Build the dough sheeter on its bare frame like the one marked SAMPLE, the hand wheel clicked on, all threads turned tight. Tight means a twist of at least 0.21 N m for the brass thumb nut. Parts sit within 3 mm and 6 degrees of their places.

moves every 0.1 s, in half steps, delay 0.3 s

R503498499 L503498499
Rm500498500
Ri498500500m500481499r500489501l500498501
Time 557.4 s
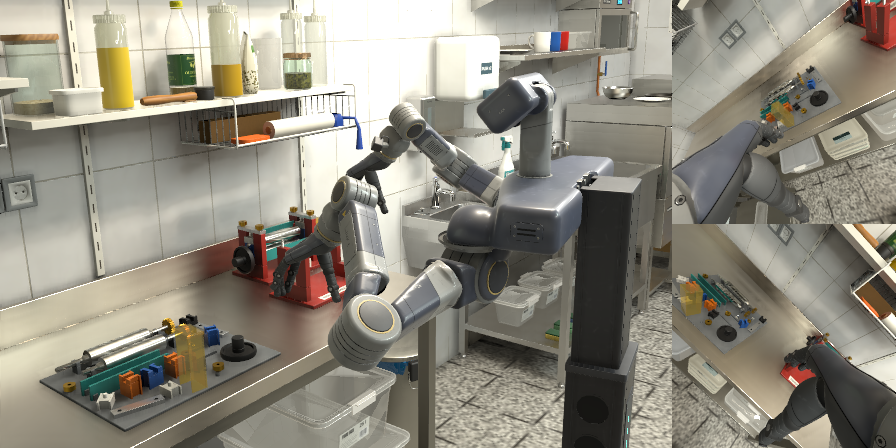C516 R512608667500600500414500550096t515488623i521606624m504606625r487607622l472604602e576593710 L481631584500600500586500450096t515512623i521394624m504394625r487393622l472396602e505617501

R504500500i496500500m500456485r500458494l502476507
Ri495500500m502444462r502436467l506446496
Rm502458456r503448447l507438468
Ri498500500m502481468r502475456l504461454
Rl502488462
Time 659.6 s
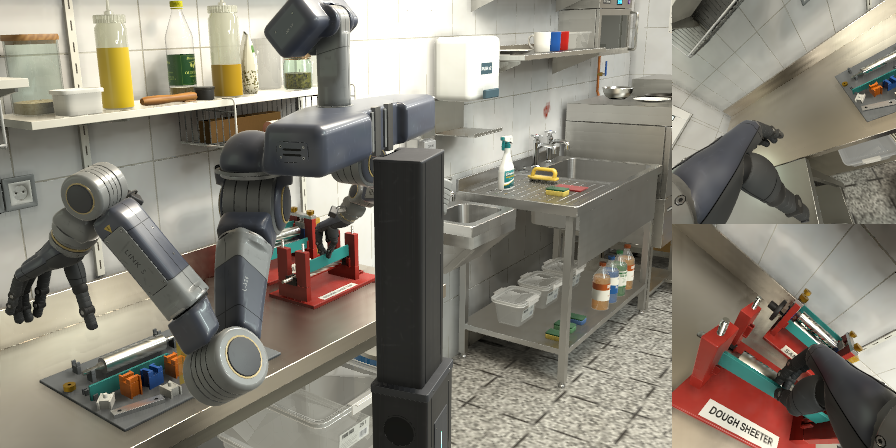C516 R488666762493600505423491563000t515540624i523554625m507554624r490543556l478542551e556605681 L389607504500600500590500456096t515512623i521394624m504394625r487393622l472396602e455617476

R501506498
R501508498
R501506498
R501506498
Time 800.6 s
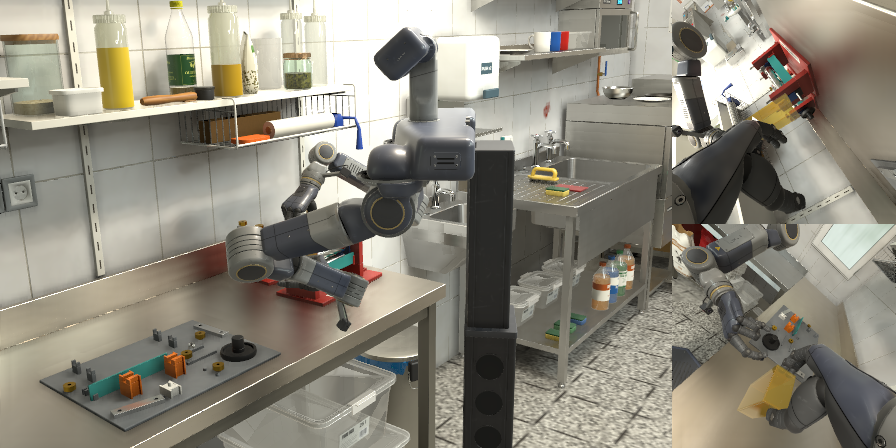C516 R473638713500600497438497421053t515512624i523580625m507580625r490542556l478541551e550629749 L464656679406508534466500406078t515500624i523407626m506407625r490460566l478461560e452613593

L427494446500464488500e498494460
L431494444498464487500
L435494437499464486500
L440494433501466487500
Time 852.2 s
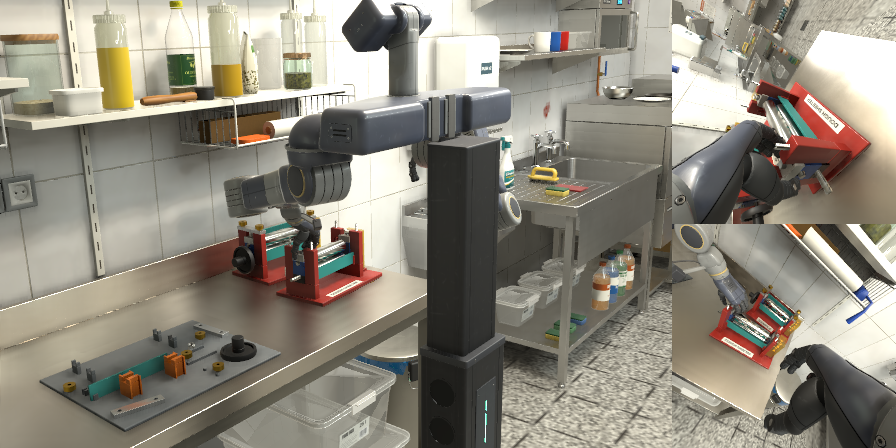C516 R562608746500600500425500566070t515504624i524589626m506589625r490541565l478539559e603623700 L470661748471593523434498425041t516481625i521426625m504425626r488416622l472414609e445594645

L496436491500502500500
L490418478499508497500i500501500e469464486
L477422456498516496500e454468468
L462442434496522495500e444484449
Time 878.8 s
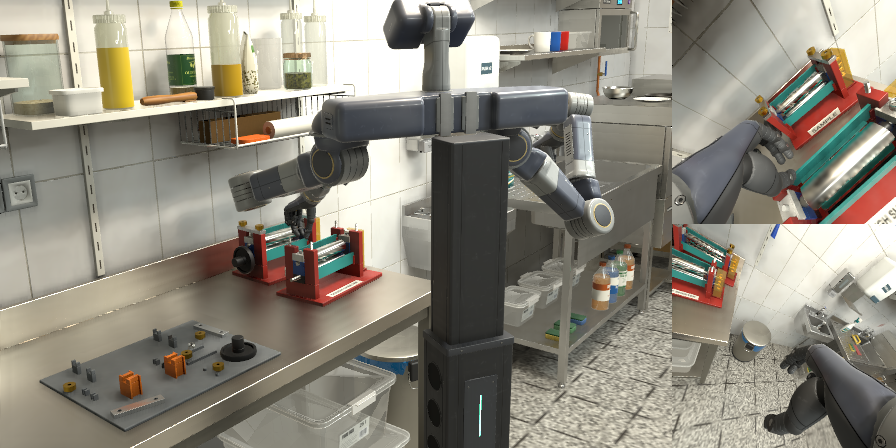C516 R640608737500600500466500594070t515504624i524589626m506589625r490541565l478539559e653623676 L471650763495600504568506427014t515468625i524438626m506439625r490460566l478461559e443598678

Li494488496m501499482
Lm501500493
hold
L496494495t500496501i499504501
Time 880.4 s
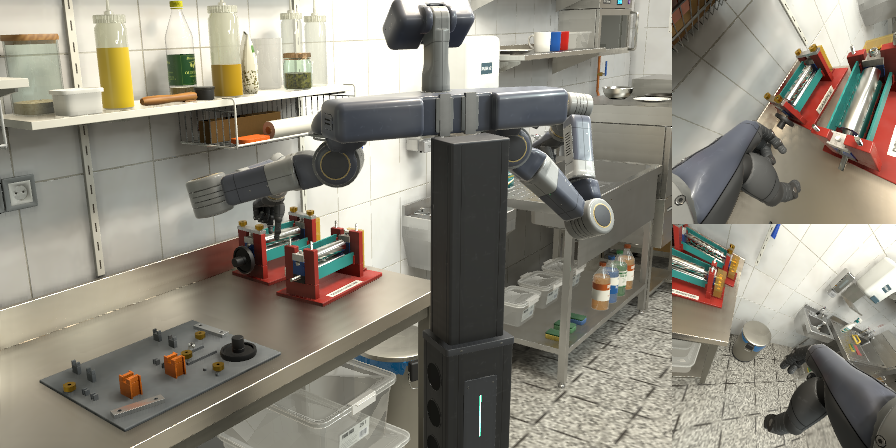C516 R639608737500600500466500594070t515504624i524589626m506589625r490541565l478539559e653623676 L450641733493600503531505405026t515482625i515426626m506457575r490460566l478461559e425591636

L452520431497538505500t500496499i500505499m500500499r501500500l501500500
L452520431498536503500t501486497i502511497m500500498r500500498l500500499
L454522432500538504500t499507502i498489503m500500502r500500501l500500501
L457524431500538504500i499491502
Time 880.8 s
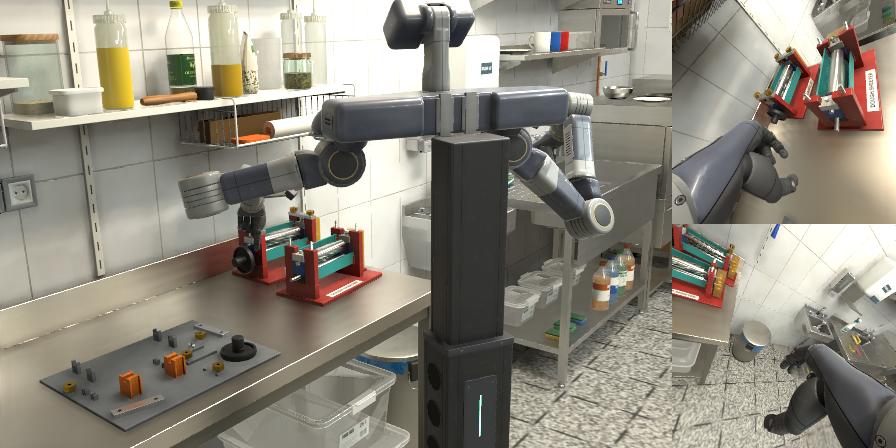C516 R640608737500600500466500594070t515504624i524589626m506589625r490541565l478539559e653623676 L440645718490599503503504400011t516473623i516437624m507457574r490460566l479461559e427586614

L457524431500538504500t499509502
L455526430500540504500
L454530427501540505500
L454534427501540505500e522528478
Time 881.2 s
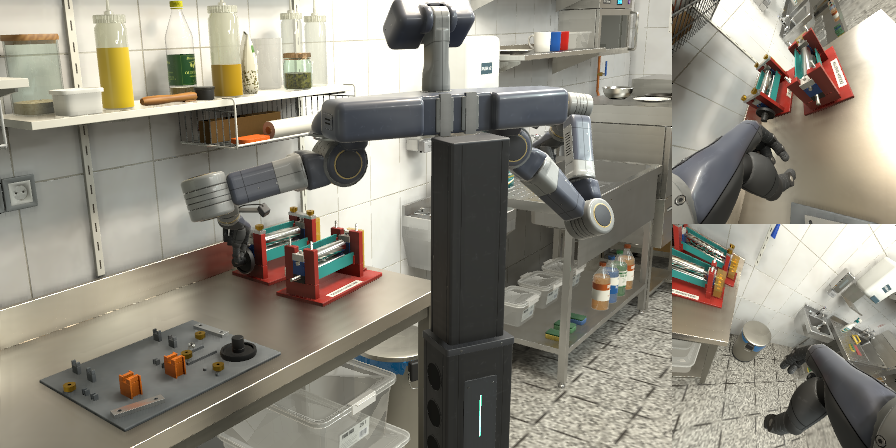C516 R640608737500600500466500594070t515504624i524589626m506589625r490541565l478539559e653623676 L429650703488599506476503403008t515470623i515436625m507457574r490460565l479461559e432585600

L452538423500538507500
L448542421500538507500
L448548421500538504500
L450554422501534503500e500520512
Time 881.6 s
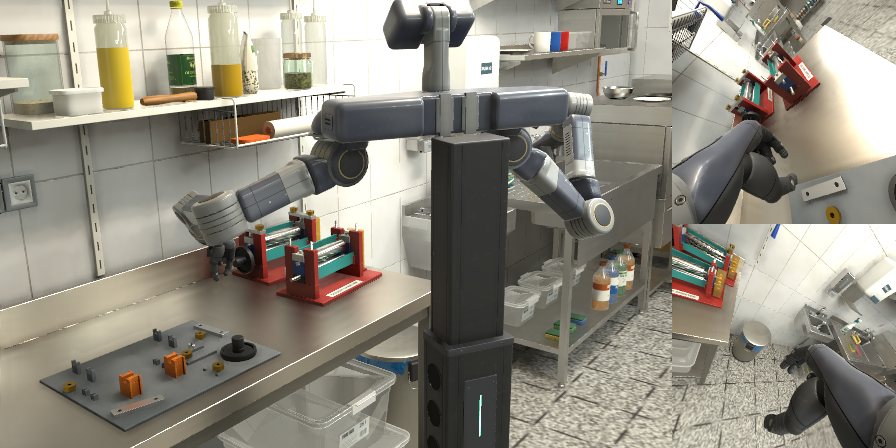C516 R639608737500600500466500594070t515504624i524589626m506589625r490541565l478539559e653623676 L419656688487599510449502414014t515474624i515433625m507457575r490460566l479461559e438593593

L455562430501528503500e497518517
L462566441501520503500e497522521
L475560463501510503500e498522520
L489548482
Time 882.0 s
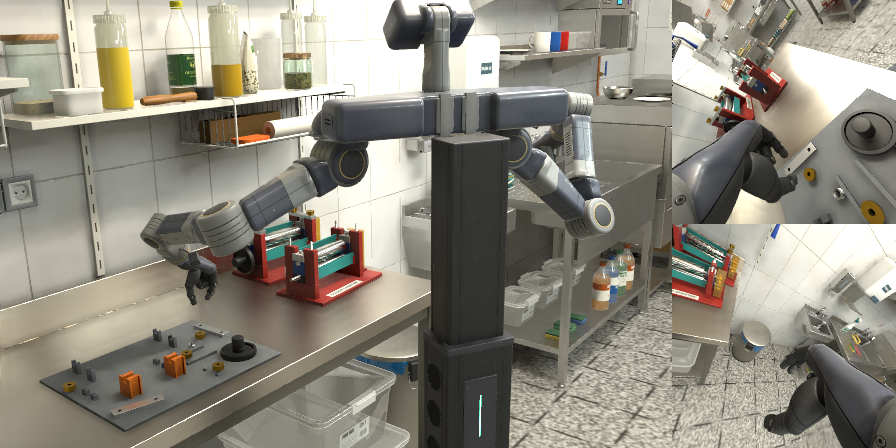C516 R639608737500600500466500594070t515504624i524589626m506589625r490541565l478539559e653623676 L407667672487598515428501430014t515474624i515433625m507457575r490460566l479461559e440599593

L499526495
L501508498
L501500498499500502500
L501498498
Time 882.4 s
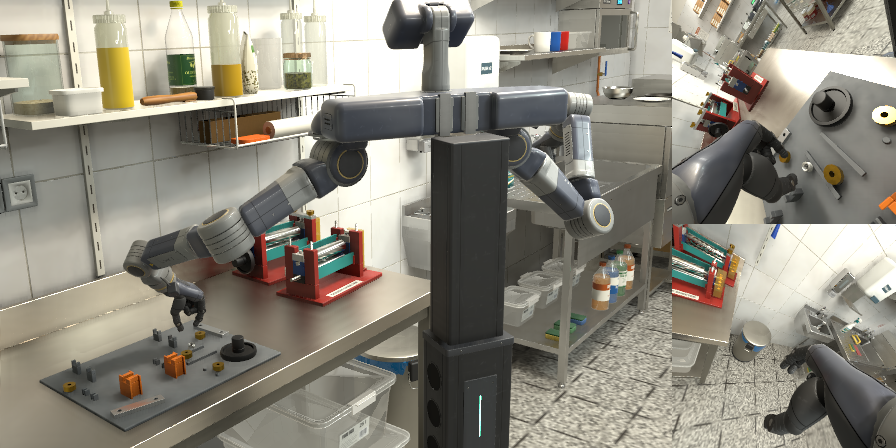C516 R639608737500600500466500594070t515504624i524589626m506589625r490541565l478539559e653623676 L401680663488598517422501437014t515474624i515433625m507457575r490460566l479461559e440604597

L501500498
L503514499
L504530498499500502500
L504536498
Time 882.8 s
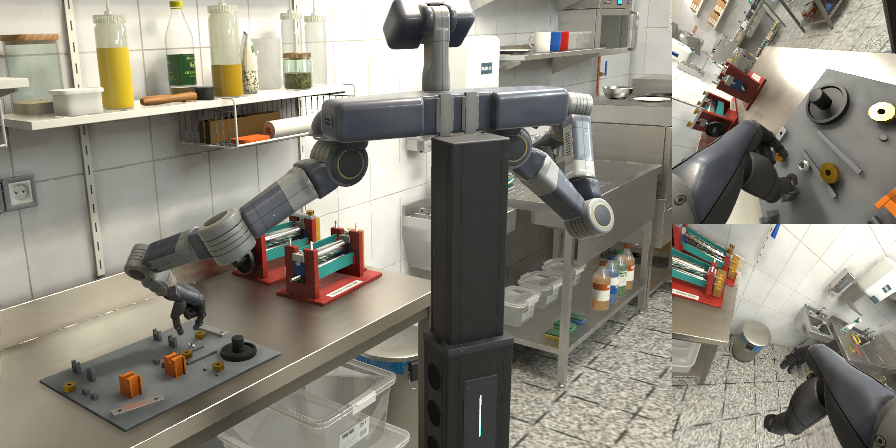C516 R639608737500600500466500594070t515504624i524589626m506589625r490541565l478539559e653623676 L401681663487598516422500437014t515474624i515433625m507457575r490460566l479461559e440604597

L501536498
L501530498
L501520498
L501510498
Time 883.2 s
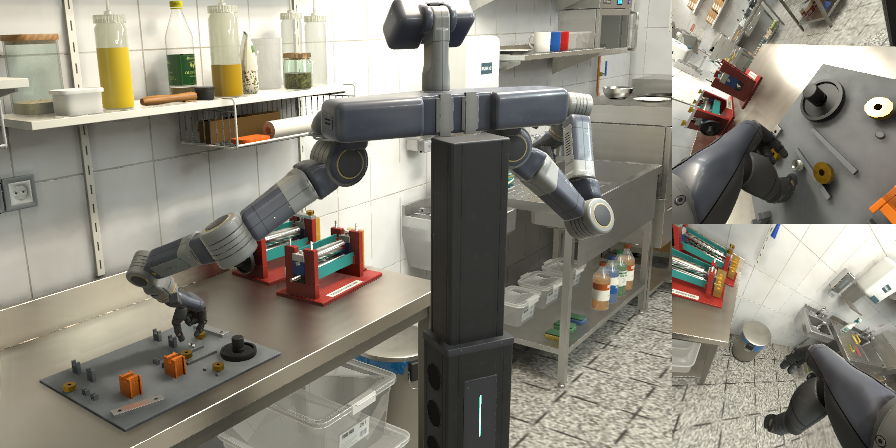C516 R639608737500600500466500594070t515504624i524589626m506589625r490541565l478539559e653623676 L402686663486598516422499438014t515474624i515433625m507457575r490460566l479461559e441607599

L501502498
hold
hold
hold
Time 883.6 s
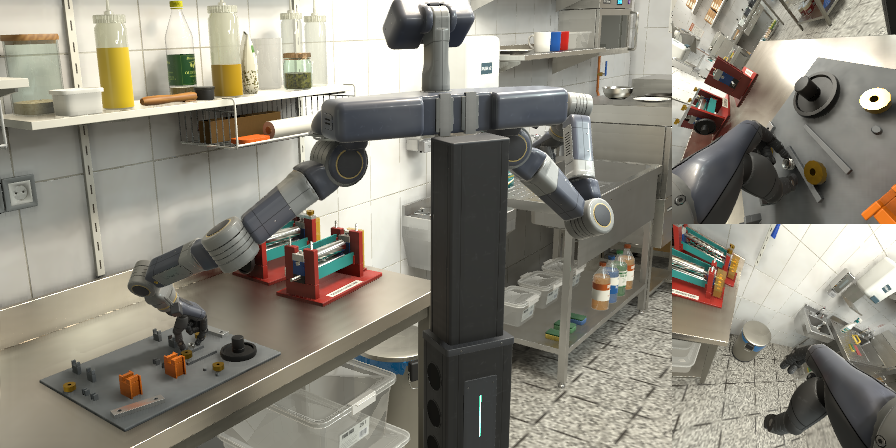C516 R639608737500600500466500594070t515504624i524589626m506589625r490541565l478539559e653623676 L402691663487598516422499437014t515474624i515433625m507457575r490460566l479461559e441610601

hold
hold
L502498501
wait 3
Lt500496500i500504500
hold
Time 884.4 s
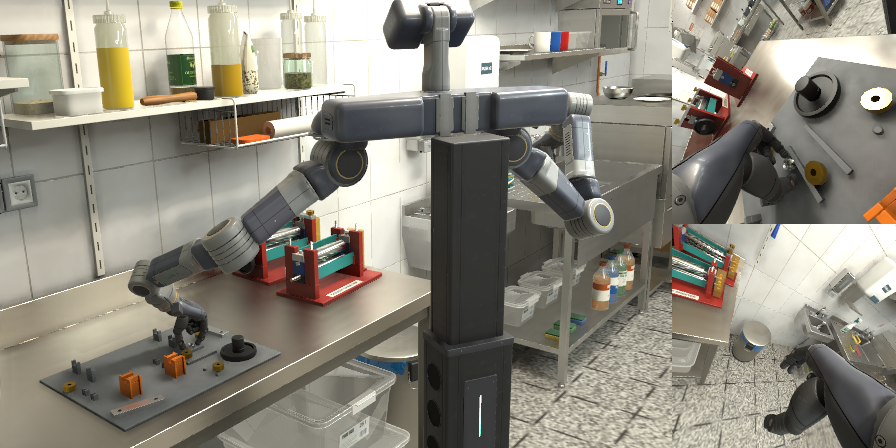C516 R639608737500600500466500594070t515504624i524589626m506589625r490541565l478539559e653623676 L402691664486598516422499437014t515474624i515433625m507457575r490460566l479461559e441610601

Lt500496500i500504500
Lt500496500i500504500
Li500504500
Lt500497500i500504500
Lt500499500i500502500
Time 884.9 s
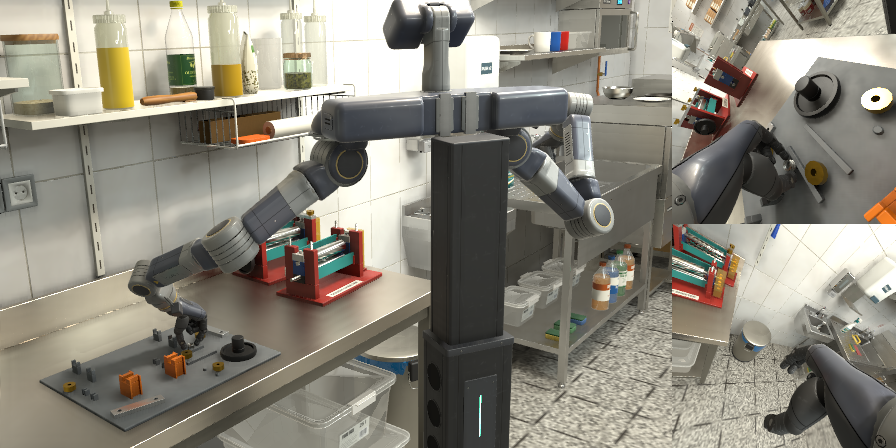C516 R639608737500600500466500594070t515504624i524589626m506589625r490541565l478539559e653623676 L402691664486598516422499437008t515470624i515436625m507457575r490460566l479461559e441610601

Lt500494498i501507498m500500498r500500499l500500499
Lt501488496i502512496m500500497r500500497l500500497
Lt501486496i502513495m500500497l501500497
L501498498t501486496i502514495m500500497r500500497
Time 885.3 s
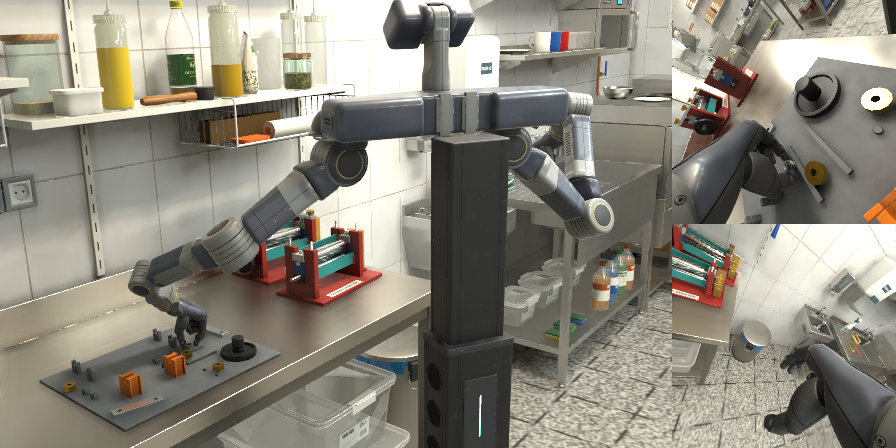C516 R639608737500600500466500594070t515504624i524589626m506589625r490541565l478539559e653623676 L402691664486598516422499437006t515469624i515438626m507457575r490460566l479461559e441610601

L501496498m500500497r500500497l501499498
L502492497m500500497l500500498
L502492497m500500497r500500497l500500498
L501492498m500500497r500500497l500500498e495490497
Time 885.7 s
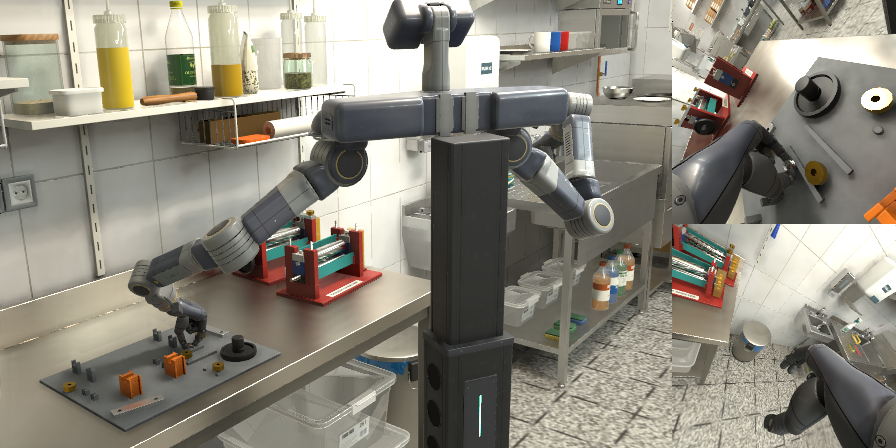C516 R639608737500600500466500594070t515504624i524589626m506589625r490541565l478539559e653623676 L402691664486598516422499437004t515467624i516440625m507457571r490460563l479461556e441610601

L500492500
L503492499i502513496m500500497r500499497l500499498
L503492499
L501494498m500500497l500499498
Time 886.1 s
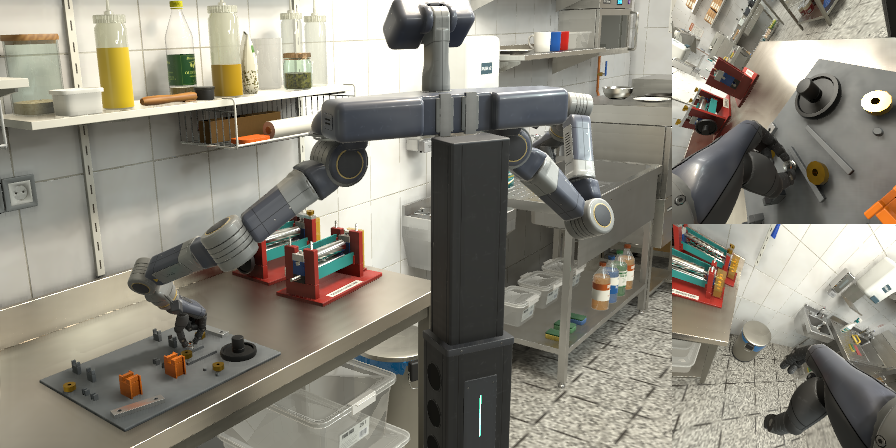C516 R639608737500600500466500594070t515504624i524589626m506589625r490541565l478539559e653623676 L402690663486598516422499437004t515467624i516440625m507456567r490460559l479460554e441608600

L499496497m500499498r499499499
hold
L501498498
Lm500499499r500498499l500499500
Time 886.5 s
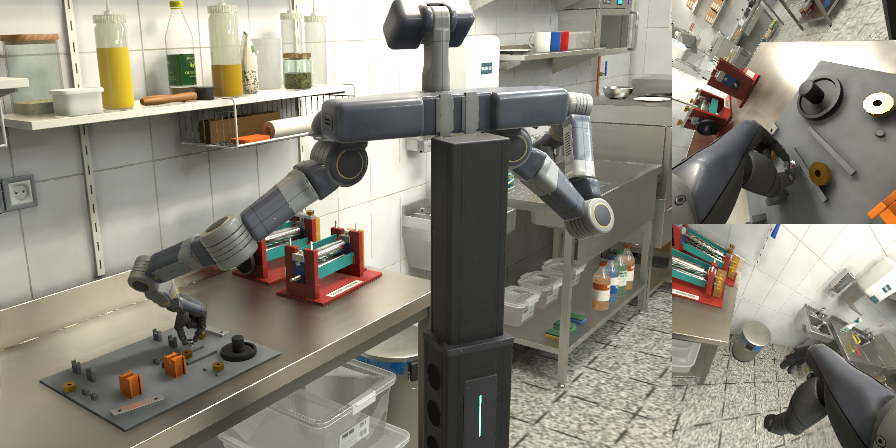C516 R639608737500600500466500594070t515504624i524589626m506589625r490541565l478539559e653623676 L402689664486598516422499437004t515467624i516440625m507456564r491459557l478459552e440608599

L503484499
L505460503
L516438516500498500500
L532428537500496500500e498466476
L543428553500494500500
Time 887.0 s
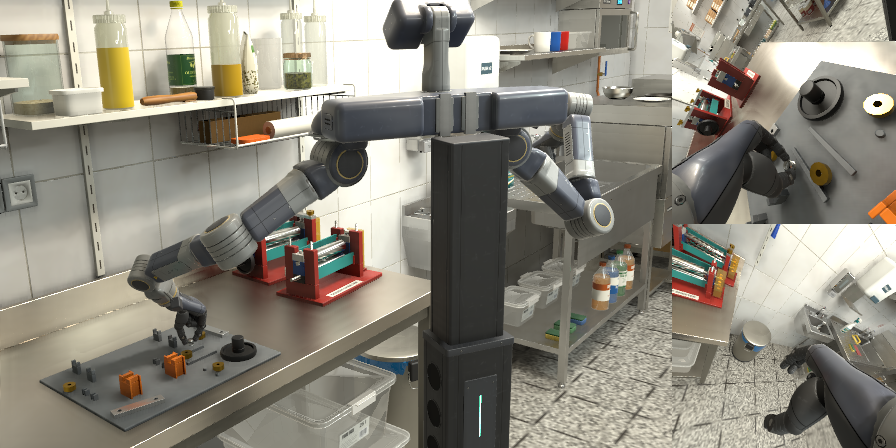C516 R639608737500600500466500594070t515504624i524589626m506589625r490541565l478539559e653623676 L402687664486598516422499437004t515467624i516440625m507455563r490457556l478458551e441607599

L552434565501494498500
L558444571501494498500
L561452575500494500500e485480510
L560456576502492501500e481478517
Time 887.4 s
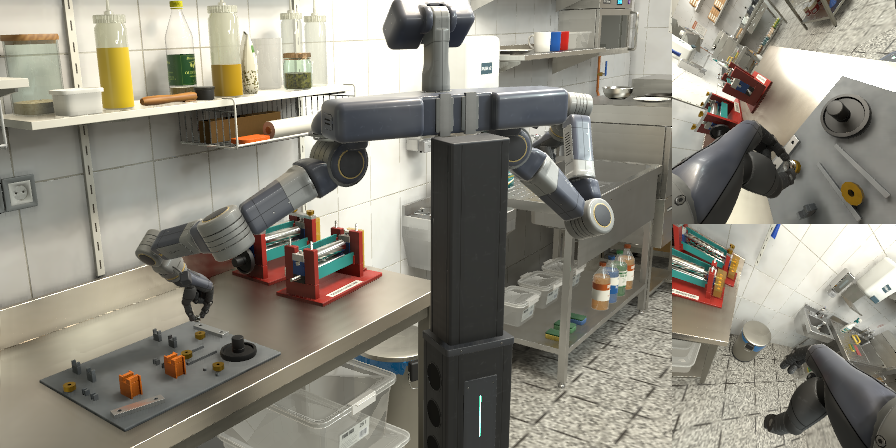C516 R639608737500600500466500594070t515504624i524589626m506589625r490541565l478539559e653623676 L408673671486598515424499435005t515467624i516440625m507454563r490457556l478458551e440601594

L561460577503492499500e479482525
L564464577501492498500e475486534
L566468578501492498500e472486544
L565470579502492501500e470482552
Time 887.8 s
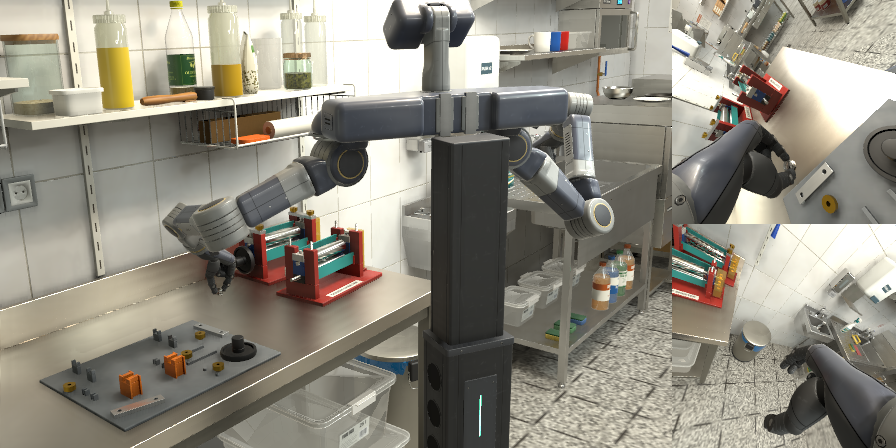C516 R639608737500600500466500594070t515504624i524589626m506589625r490541565l478539559e653623676 L420662687485598514427499432005t515467624i516440625m507454563r490457556l478458551e437597596

L563472578502492501500e469478561
L565474579501492498500e470476568
L565476579501492498500
L567478580502492501500
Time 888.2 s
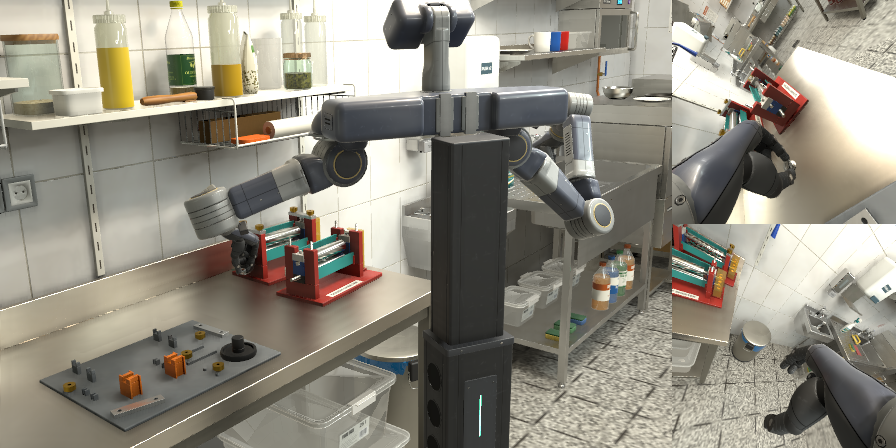C516 R639608737500600500466500594070t515504624i524589626m506589625r490541565l478539559e653623676 L434655705484598514431499427004t515467624i516440625m507454563r490457556l478458551e431593606

L567480580502492501500
L565484579501492498500e490482596
L564488581501494498500e497484600
L563496578502496501500e506490601
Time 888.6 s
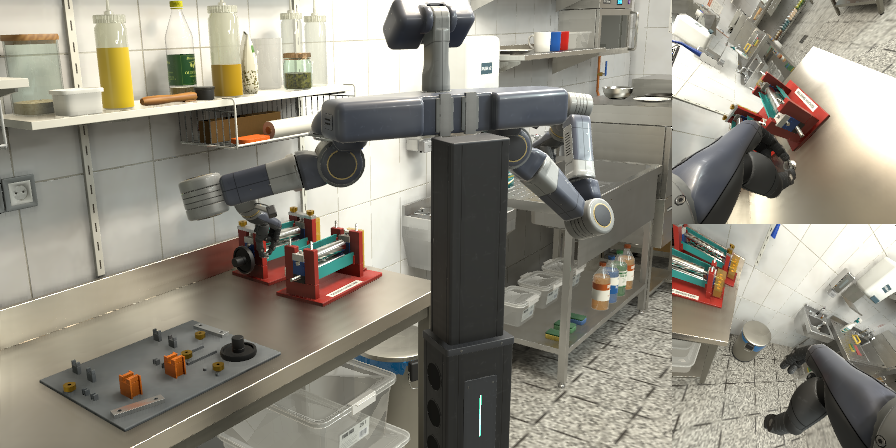C516 R639608737500600500466500594070t515504624i524589626m506589625r490541565l478539559e653623676 L449650722484598513435499424004t515467624i516440625m507454563r490457556l478458551e425588622

L561502575502496501500e514498596
L547514558e517508575
L527528529e512514539
L509528508e507516516
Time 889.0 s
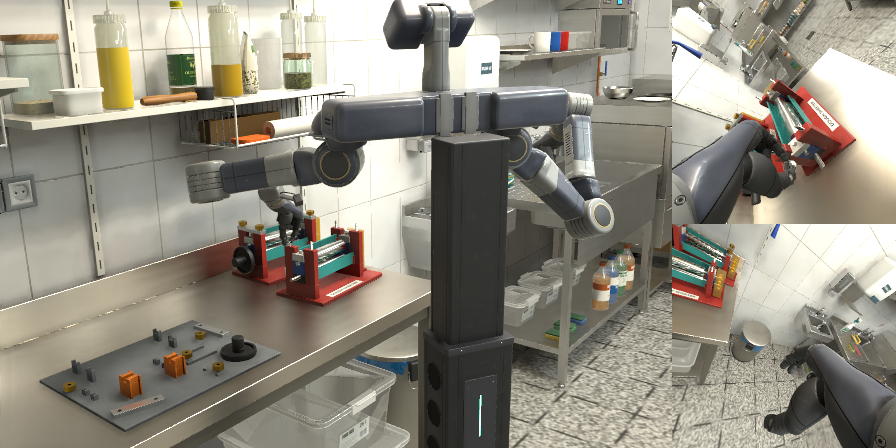C516 R640608737500600500466500594070t515504624i524589626m506589625r490541565l478539559e653623676 L463648740483598512439500421004t515467624i516440625m507454563r490457556l478458551e425584644

L499514497
hold
hold
hold
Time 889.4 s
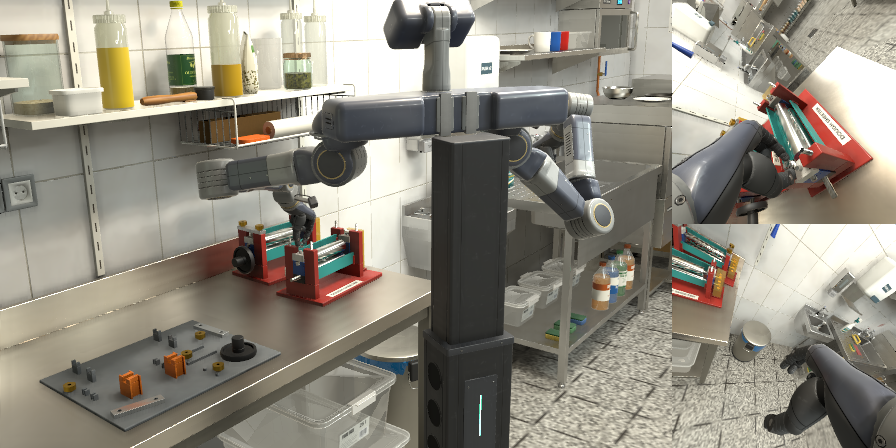C516 R640608737500600500466500594070t515504624i524589626m506589625r490541565l478539559e653623676 L470653749483598512440500420004t515467624i516440625m507454563r490457556l478458551e427586655

L501502498499500497500
L499504497500500493500
L497506498501500491500
L498508496
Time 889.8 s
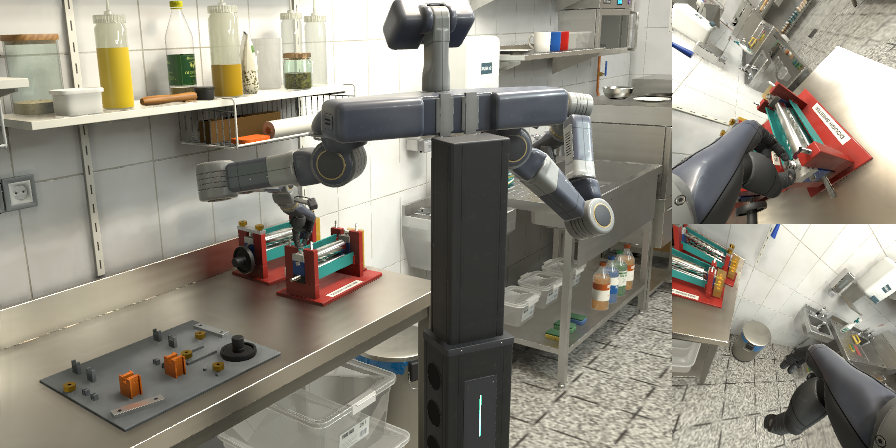C516 R640608737500600500466500594070t515504624i524589626m506589625r490541565l478539559e653623676 L470653749483598513440500420004t515467624i516440625m507454563r490457556l478458551e427587654

L500510496
L502512497
L501508498
hold
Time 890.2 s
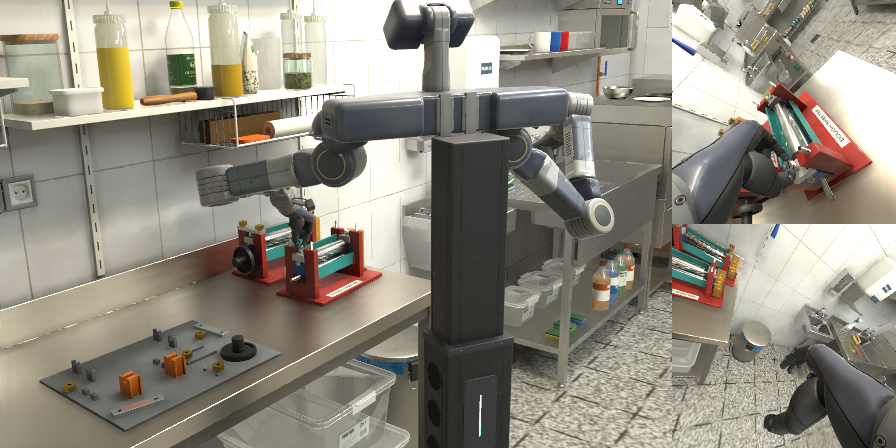C516 R640608737500600500466500594070t515504624i524589626m506589625r490541565l478539559e653623676 L470655749488598512440503420004t515467624i516440625m507454563r490457556l478458551e428590653

hold
hold
Lt500494498i501507498
Lt500501500i500501500
